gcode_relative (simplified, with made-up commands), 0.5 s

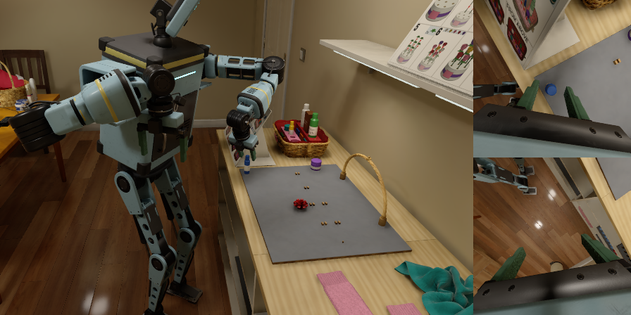R 297 -364 1140, 0 0 -100, 99 17 0, 110. L 321 169 914, 4 42 -91, 100 -10 0, 50. Base. Camera 866 -1081 1576, -39 81 -44, 90 44 3

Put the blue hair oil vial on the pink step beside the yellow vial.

T2 G91 G1 X0.0 Y0.0 Z-22.3 A0.0 B0.0 C0.0 S21.1
